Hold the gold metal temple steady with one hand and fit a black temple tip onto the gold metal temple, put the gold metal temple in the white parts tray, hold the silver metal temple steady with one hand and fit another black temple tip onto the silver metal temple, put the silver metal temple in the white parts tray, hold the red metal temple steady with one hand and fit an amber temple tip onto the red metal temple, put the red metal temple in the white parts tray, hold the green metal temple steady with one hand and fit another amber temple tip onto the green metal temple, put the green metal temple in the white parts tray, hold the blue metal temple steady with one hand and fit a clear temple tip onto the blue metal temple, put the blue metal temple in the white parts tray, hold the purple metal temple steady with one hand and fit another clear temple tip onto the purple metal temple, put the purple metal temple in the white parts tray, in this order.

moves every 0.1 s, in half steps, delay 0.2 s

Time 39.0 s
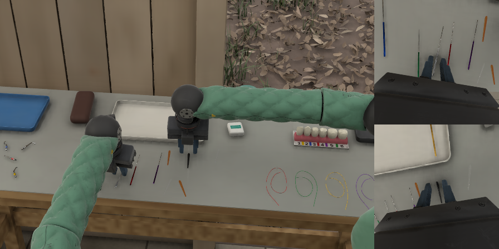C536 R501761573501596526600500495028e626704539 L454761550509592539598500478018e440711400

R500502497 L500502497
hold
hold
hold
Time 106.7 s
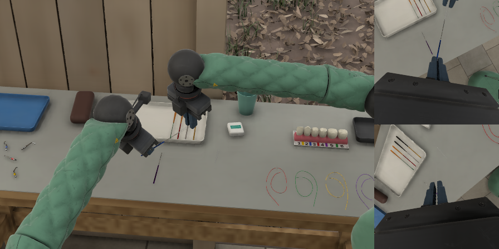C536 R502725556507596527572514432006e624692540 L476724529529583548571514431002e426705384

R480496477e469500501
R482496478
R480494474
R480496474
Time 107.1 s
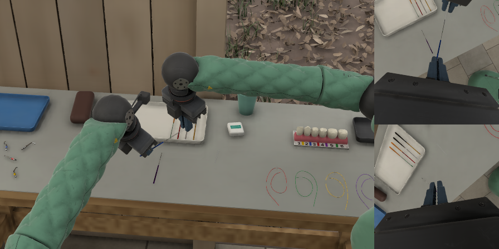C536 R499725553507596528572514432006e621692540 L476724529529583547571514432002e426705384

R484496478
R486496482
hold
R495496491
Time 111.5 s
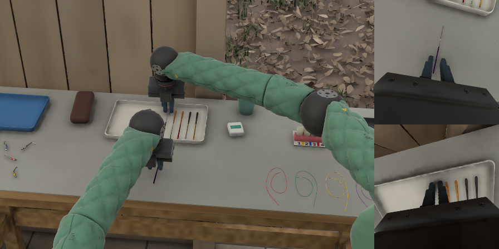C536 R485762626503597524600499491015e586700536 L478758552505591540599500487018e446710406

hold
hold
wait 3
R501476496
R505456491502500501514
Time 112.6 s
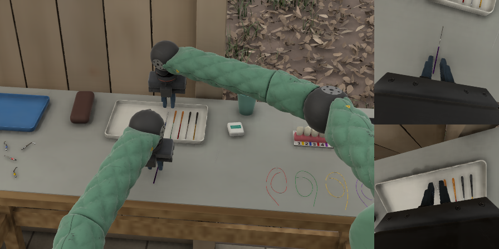C536 R486756625503597525600500491015e590697537 L478758552505591540599500487018e446710406

R568498403500506500500
R569500399498506499500
R566498402498506499500e582504499
R568500401498506499500
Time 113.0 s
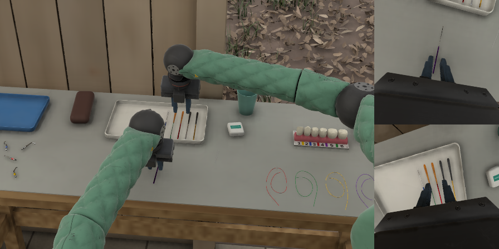C536 R498752609503597526599500487028e611697540 L478758552505591540599500487018e446710406

R568498403499506502500
R566500407
R560504417498504499500
R550510430498504499500
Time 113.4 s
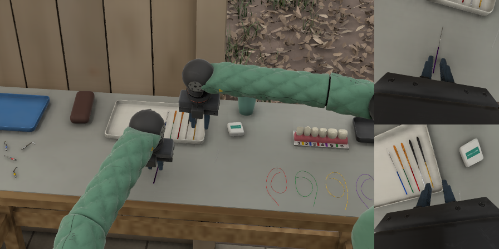C536 R511753590504596526599500483028e631697539 L479757552505591540599500487018e446710406

R531520458498504499500
R519526482
R507522495
hold
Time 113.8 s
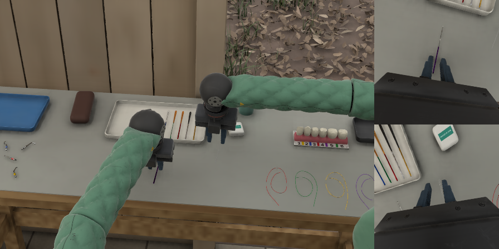C536 R522755577505596526598501481028e643697537 L479757552505591540599500487018e446710406

hold
R501494496
hold
hold
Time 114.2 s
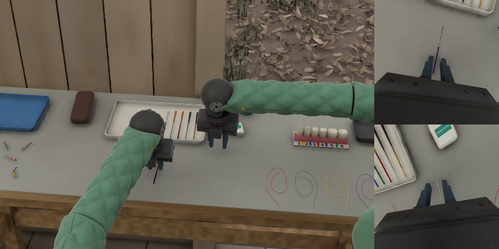C536 R522758577505597525598500481028e644698537 L479758552505591540599500487018e446710406

R502510504500502500492 L502510504
R503522510 L503522510
R504524511e489508501 L504526511
R503518505 L501516506500498500500
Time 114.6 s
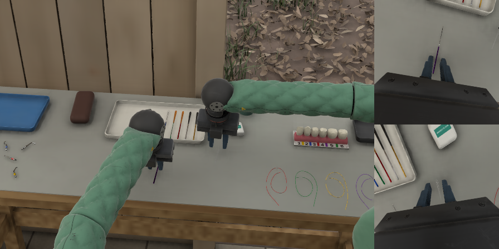C536 R523759577505597525598500480028e644698537 L479758552505591540599500487018e446711407

R503508500 L500508500
R500502497 L500502497
hold
L500500497
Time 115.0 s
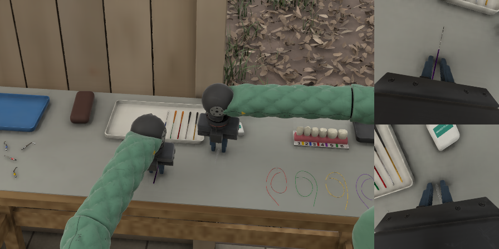C536 R523763578505597525598500480020e644699537 L479763554505592540599500488018e448713408

R500498497500500500480 L500500497500500500481
hold
hold
hold
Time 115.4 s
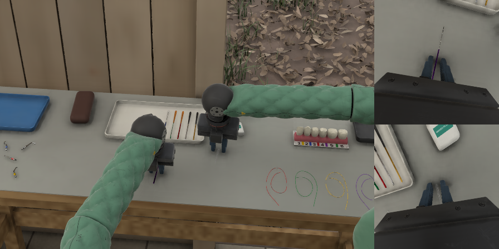C536 R523763578505597525598500480020e644699537 L479763554505591540599500488019e448713408

L500498497
R500486497 L500488497499502502500
R500470497502504501500 L501474496499504502500
R497450495502512504500 L503452492500512503500
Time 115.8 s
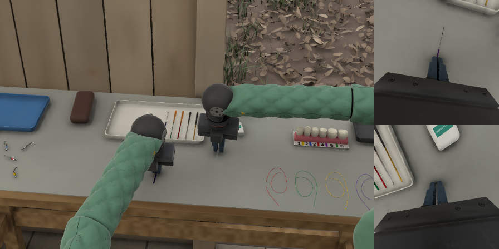C536 R523763578505597525598500480006e644699537 L479763554505592540599500488002e448713408

R494434488503522505500 L504438485502522504500
R484424478503530505500 L503428474502530504500
R475420470502534507500 L501428463501534506500
R467416464504536508500 L502424456502536507500
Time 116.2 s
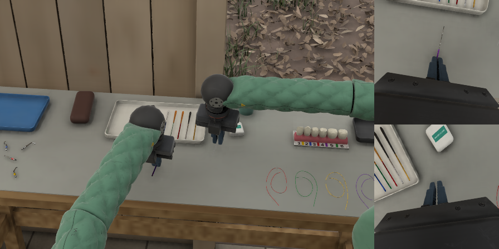C536 R522754577505596526595503469006e644697537 L479754553507592540597503477002e447709407

R467416461504536508500e455486508 L504428452502536507500
R468418463504534508500e455482508 L505428451503536505500e479486481
R470420464504534508500 L505428451503536505500
R475432467503530505500 L506436454503532505500
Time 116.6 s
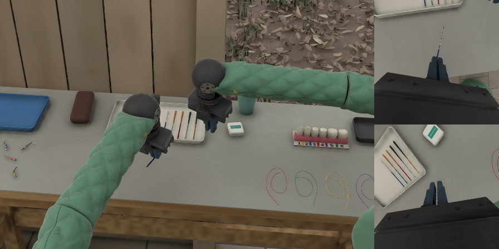C536 R516738571506596527584509447006e638694538 L480740544512591539588508454002e440702402

R478446473502524504500 L504438462503528505500
R479466476500514503500 L505450468503524505500
R480486477 L501464476502518504500
R485496480 L501480486502510501500
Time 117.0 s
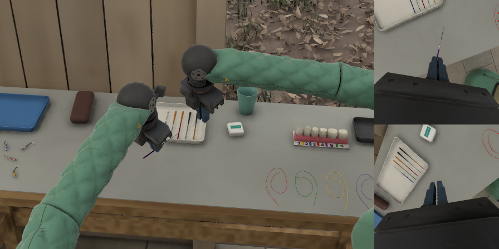C536 R511725565508596527572514432006e632691539 L481727536517591538575513436002e434698396

R488498486
L501496496
hold
hold
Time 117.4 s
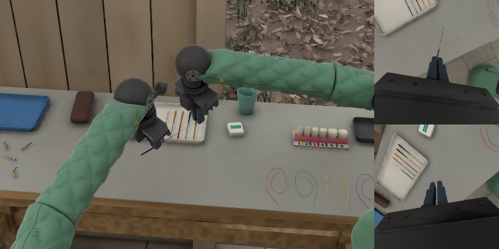C536 R507725562508596527571514431006e628691540 L481724534518591538571514431002e432696394

R501496496
hold
hold
hold
R499496494
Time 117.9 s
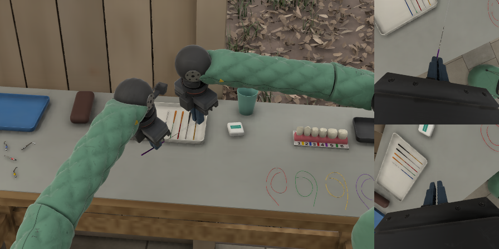C536 R507725562508596527571514431006e628691540 L481724534518591538571514431002e432696394

R496496492502502501500
R495498491
R496498492 L500496497
R498496493
hold
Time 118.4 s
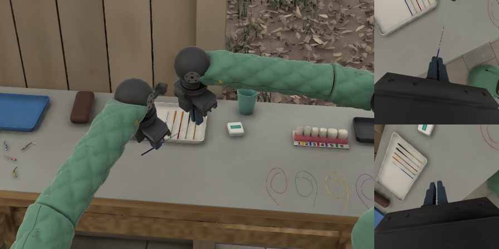C536 R507725561507596528571514431006e628691540 L481724534518591538571514431002e432696394

hold
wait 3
R497496495
R495496491
R493496489
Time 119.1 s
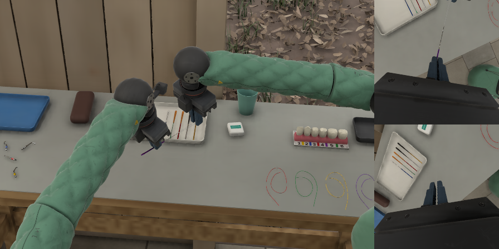C536 R506725560507596528571514431006e627691540 L481724534518591538571514431002e432696394

hold
hold
hold
hold
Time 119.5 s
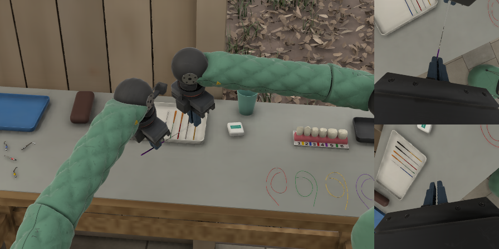C536 R505725559508596528571514431006e626691540 L481724534518591538571514431002e432696394

hold
R498496493
R493496489
R490496487
R490496487
R493496489
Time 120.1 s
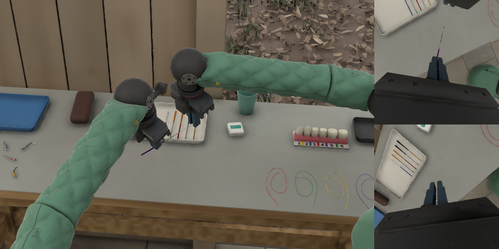C536 R505725558507596528571514431006e626691540 L481724534518591538571514431002e432696394

hold
hold
hold
L500496497500500500511
hold
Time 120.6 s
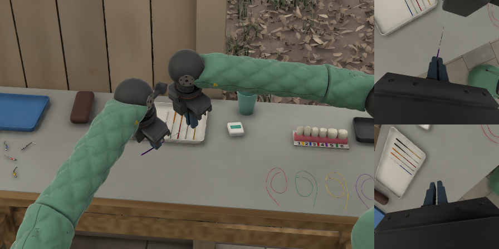C536 R503725557507596528571514431006e624691540 L481724534518591538571514431002e432696394

hold
hold
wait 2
L493498487505500494500
L477498471514502485500
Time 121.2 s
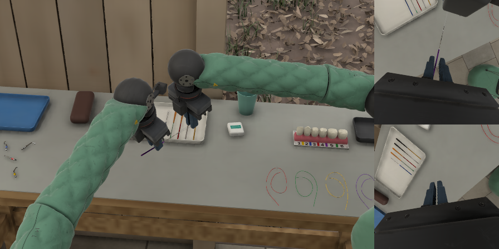C536 R503725557508596528571514431006e624691540 L481724534518591538571514431013e432696394

L469500468517504485500
R498496496 L479498478510502490500
hold
R503498500 L504496498
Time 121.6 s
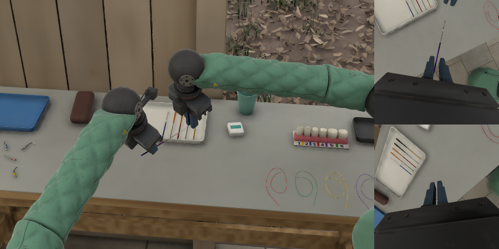C536 R503725557508596528571514431006e624691540 L477724530525586544571514431013e428702387

L503496500502500501487
L500496497
hold
hold
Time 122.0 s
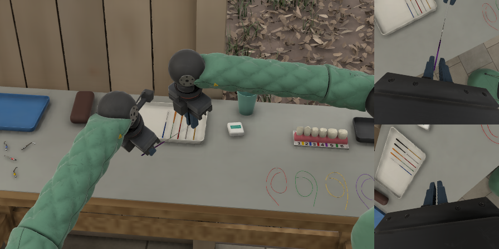C536 R504725557507596527571514431006e624691540 L477724530526585545572514432013e427703386

R499496494
R495496491
R487496485
R483496479
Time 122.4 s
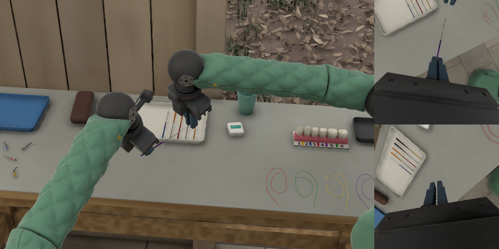C536 R503725557508596528571514431006e624691540 L476724529526585545572514432002e427703385

R482496478
R482496478
R482496478
R480496474
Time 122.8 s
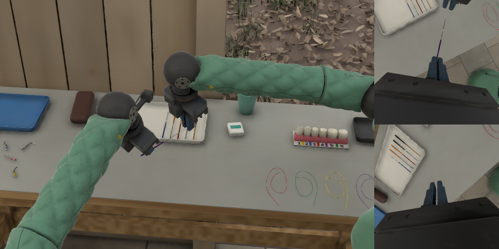C536 R501725554508596528571514431006e621692540 L476724529526586545571514432002e427703385

R481496475e474500500
R483496479
R486494482
R491496485
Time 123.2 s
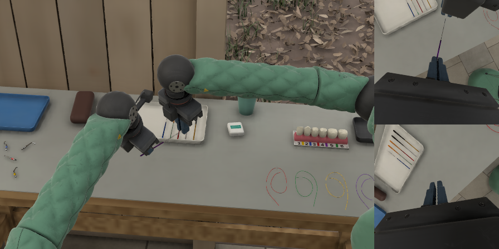C536 R497725551508596528571514431006e618692540 L476724529526586545571514432002e427702385

hold
hold
R499496494
R500496497
R501496498
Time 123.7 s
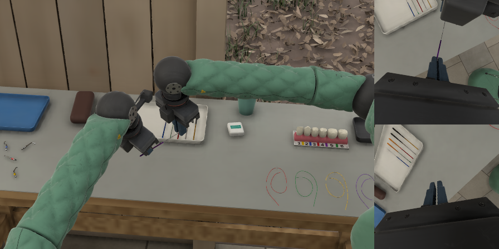C536 R496725549508596528570514431006e616691540 L476724529525586545571514432002e427702385

R501496498
R504496498
R503496500
hold
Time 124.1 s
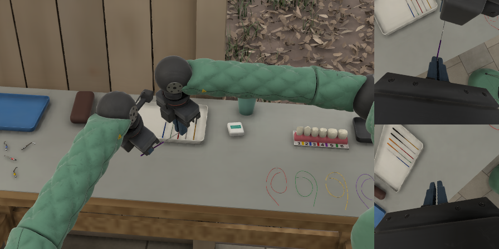C536 R496725550508596528571514431006e617691540 L476724529526586545571514432002e427702386

R501496498
hold
hold
L498496496500500500516
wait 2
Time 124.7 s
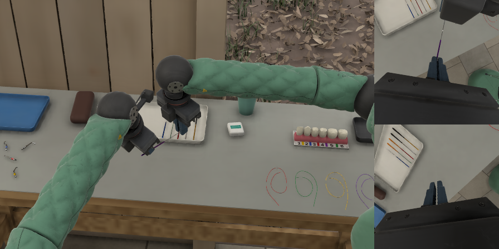C536 R496725550507596528571514431006e617691540 L476724530526585545571514431002e427703386

hold
L502496497
hold
R505500504 L495488491
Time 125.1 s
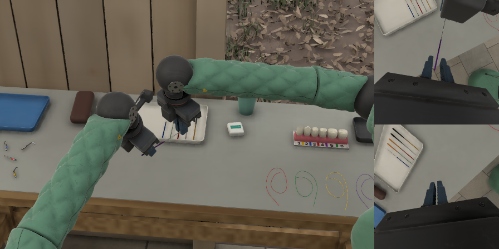C536 R497725550507596528571514431006e617691540 L476724530526585545571514431018e427703385

R512508520 L484470478
R512516540498498499500 L472458461500500500522
R504520559498492499500 L464454439
R489524575500486497500 L458464421
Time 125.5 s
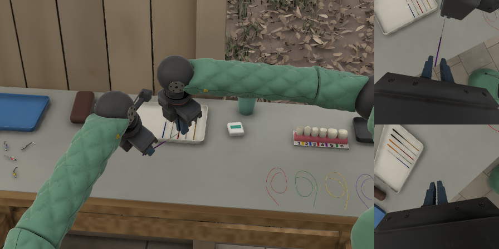C536 R497726552508596527571514431006e618692540 L475722528526585545571514432018e426702384

R478528590498478496500 L455472409
R472530600498472496500 L456478410
R471530605498468496500 L463482418
R471530605499468494500 L473484433
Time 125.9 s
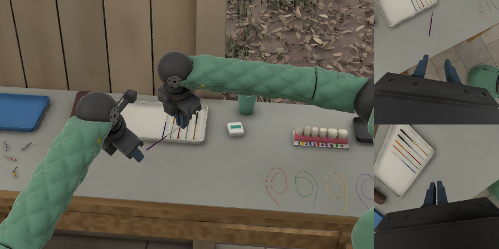C536 R496732567507596526577511437006e617693540 L467715513526585545571515432040e418700371

R473530603499468494500 L480488451
R470530603499468494500 L487490467
R470530603499468494500
R468528602501468496500 L499496494
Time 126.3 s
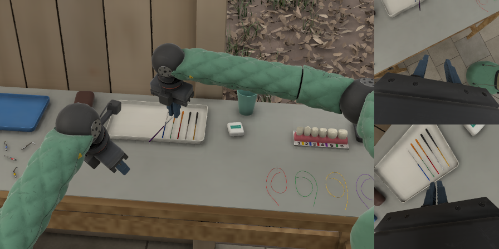C536 R490739589506597525589506456006e609694540 L461712500526585545571514432040e413700358

R470528603501468496500
R472530597501470496500
R474536591501474496500
R480544571501484498500 L501496496
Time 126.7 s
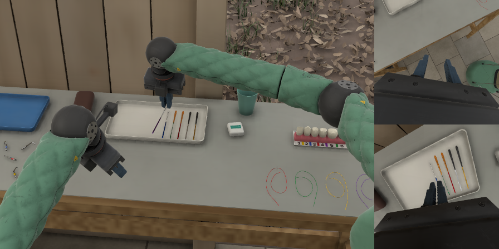C536 R484746611504597524597502476006e595695538 L459712498526585545571514431040e412700356

R487552543503492500500
R495550516
R500540503
R500522497500500500510 L502496497
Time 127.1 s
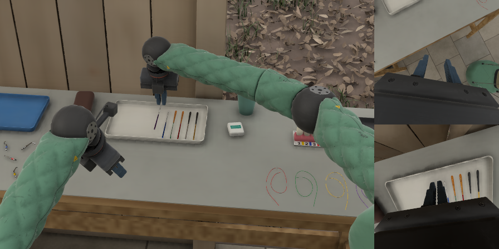C536 R480756626503597524599500489006e580697535 L459712498526585545571514431040e412699356

R501506496500500500508
hold
R501494496
hold
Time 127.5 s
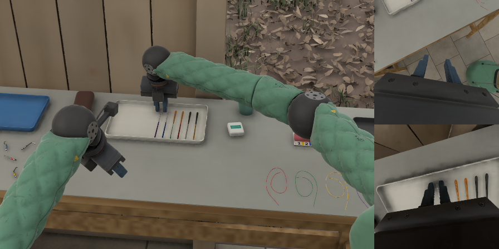C536 R479762627503597525599500489016e578700534 L460712498526585545571514431040e412699356

hold
L500496497
hold
hold
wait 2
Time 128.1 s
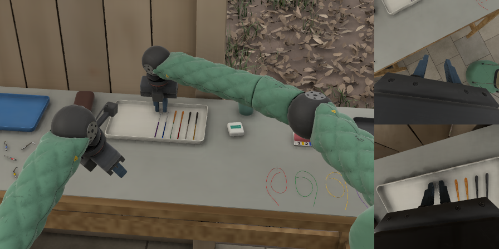C536 R479762627503597525599500489014e578700534 L460712498526585545571514431040e412699356

R501478496
R502460494
R507438488
R514430478500500500526
R527420463
R537422450
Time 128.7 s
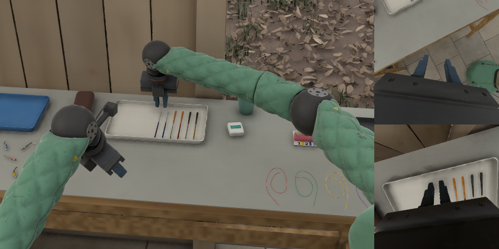C536 R480756626503597525599500489014e580697535 L459712498526585545571514431040e412699356

R545424439e563476514 L501498498
R547434433
R543444439
R536452447 L500496497
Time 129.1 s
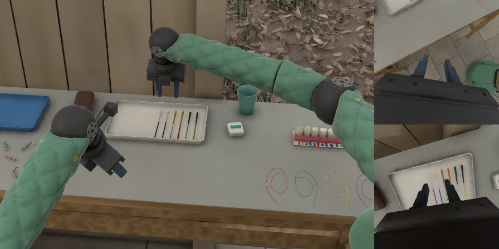C536 R486741617503597526599500489040e595692539 L460712498526585545571514431040e412700356

R528462458
R519472469
R510484480
hold
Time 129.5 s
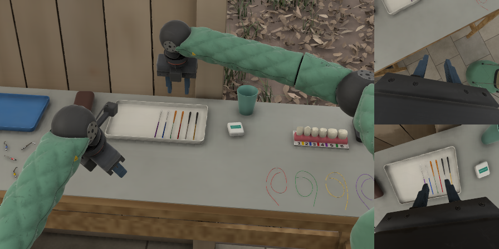C536 R494731607503597526599500489040e608688540 L460712498526585545571514431040e412700356

R502496497
hold
hold
hold
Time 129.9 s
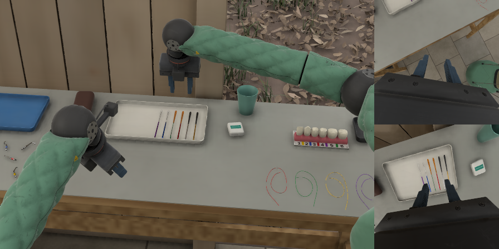C536 R495730605503597525599500489040e610688540 L460712498526585545571514431040e412700356

hold
hold
hold
hold
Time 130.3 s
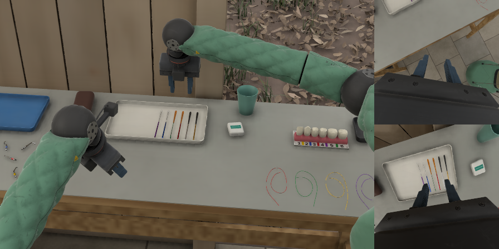C536 R495730605503597525599500489040e610688540 L460712498526585545571514431040e412700356

hold
hold
hold
hold
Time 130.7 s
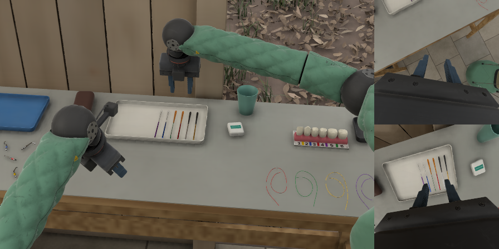C536 R495730605503597525599500489040e610688540 L460712498526585545571514431040e412700356

done
